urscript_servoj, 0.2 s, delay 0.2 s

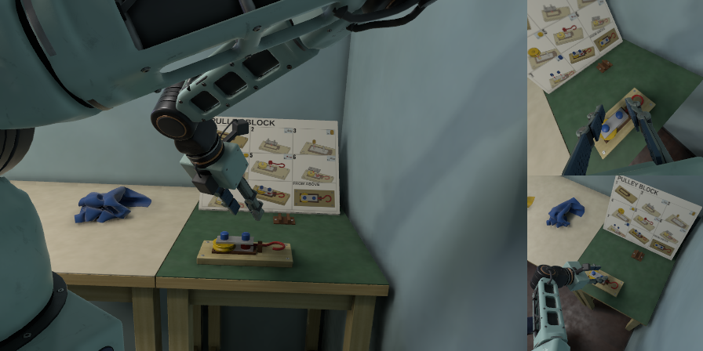R joints 51 66 77 139 -129 65 -78, 523 78 116, 66 2 -75, 4 -100 0, 48. Torso joints 411. Base. Camera -37 -305 364, 83 50 -25, 53 -85 4
servoj([0.8905, 1.1434, 1.3404, 2.4188, -2.2523, 1.1286, -1.3591])
rq_move(167)
set_torso([0.411])
set_base([0.000, 0.000, 0.0000])

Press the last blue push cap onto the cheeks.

servoj([0.9684, 1.0460, 1.4908, 2.4691, -2.0939, 1.1163, -1.3948])
rq_move(130)
